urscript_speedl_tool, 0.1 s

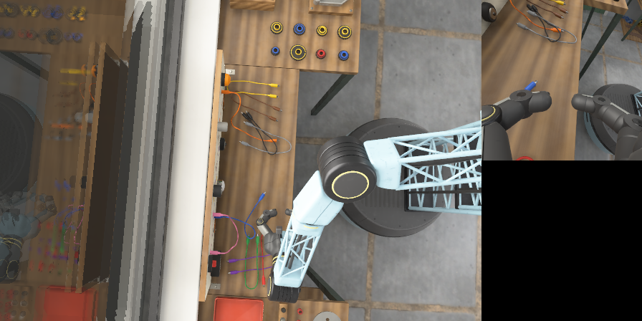R 145 1376 -50, 5 62 79, 99 -13 3, 25, tips 0 -25 158, 30 124 157, 0 23 160, -30 125 157. Base. Camera 1467, 1 100 9, 100 -1 0

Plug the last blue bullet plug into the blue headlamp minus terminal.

speedl(in_tool([-0.038, -0.037, 0.053, -0.47, -0.11, 0.37]), a=5)
rq_move(213)
set_thumb([0.000, 0.000, 0.000])
set_index([0.000, 0.000, 0.000])
set_middle([0.000, 0.000, 0.000])
set_ring([0.000, 0.000, 0.000])
set_base([0.000, 0.000, 0.00])
